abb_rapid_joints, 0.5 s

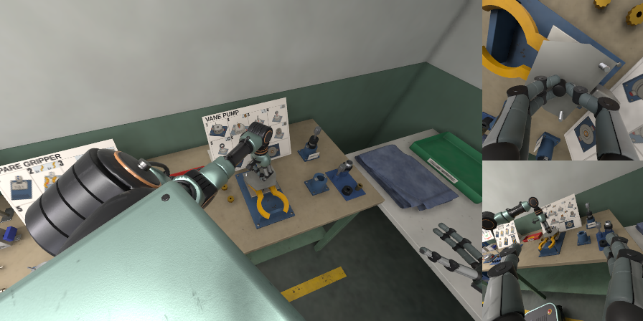R joints 32 18 50 96 -91 12, 600 -176 1147, 16 97 -16, 92 -21 -33, 126, tips 0 -75 146, 12 74 147, -12 74 147. L joints 22 19 69 24 -91 -94, 529 365 969, 1 -11 -99, -5 99 -11, 6, tips 0 11 142, 12 -12 145, -12 -13 145. Torso joints 945. Base. Head 46 51. Camera 109 55 1701, 44 45 -77, 72 -70 0
T_ROB_R: MoveAbsJ [31.8,17.8,50.0,96.0,-90.9,12.2], vmax, fine, tool0;
T_ROB_R: g_MoveTo 126.1;
T_ROB_R: Set_thumb [0.0,-74.9,145.6];
T_ROB_R: Set_index [11.5,73.6,146.7];
T_ROB_R: Set_middle [-11.5,73.6,146.7];
T_ROB_L: MoveAbsJ [21.8,19.3,68.6,24.3,-91.3,-93.8], vmax, fine, tool0;
T_ROB_L: g_MoveTo 6.3;
T_ROB_L: Set_thumb [0.0,11.0,142.5];
T_ROB_L: Set_index [11.5,-11.7,144.8];
T_ROB_L: Set_middle [-11.5,-13.0,145.0];
Set_torso [945.0];
Set_base [0.0,0.0,0.0];
Set_head [45.8,50.6];

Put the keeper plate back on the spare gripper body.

T_ROB_R: MoveAbsJ [31.9,17.8,49.9,96.0,-90.9,12.2], vmax, fine, tool0;
T_ROB_L: MoveAbsJ [21.7,19.4,69.3,24.3,-91.8,-93.5], vmax, fine, tool0;
T_ROB_L: g_MoveTo 14.2;
T_ROB_L: Set_thumb [0.0,15.6,143.3];
T_ROB_L: Set_index [11.5,-16.3,145.5];
T_ROB_L: Set_middle [-11.5,-17.6,145.7];
Set_base [0.1,0.0,0.0];
